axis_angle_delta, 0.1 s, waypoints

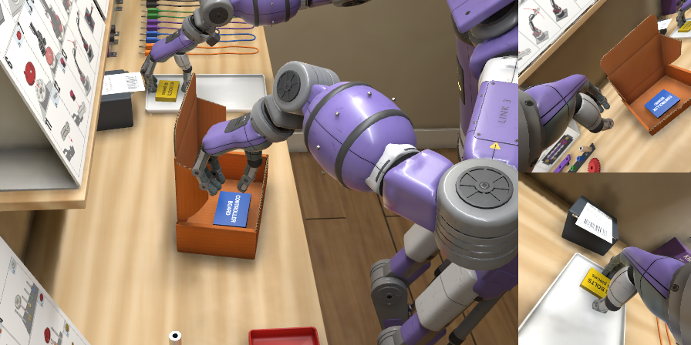R 589 -342 19, 1 0 -100, 100 3 1, 54, tips 15 11 124, 21 81 125, 4 81 126, -13 82 122. L 422 217 203, 2 -1 -100, -97 25 -2, 21, tips 15 -29 125, 21 -64 126, 4 -65 125, -13 -65 121. Base. Camera 384 1090 909, 0 -79 -62, -100 -2 4

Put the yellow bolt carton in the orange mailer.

right position: 0.3 0.1 -0.2; rotation: 0.40 -0.50 0.76 0.7; gripper: 3.1; thumb: 0.0 0.6 0.0; index: 0.0 -0.6 0.0; middle: 0.0 -0.6 0.0; ring: 0.0 -0.7 0.0
left position: 0.1 0.0 0.0; rotation: -0.29 0.59 0.76 0.2; gripper: 2.1; thumb: 0.0 -0.1 0.0; middle: 0.0 0.0 0.1; ring: 0.0 -0.1 0.0
base: 0.0 0.0 0.0
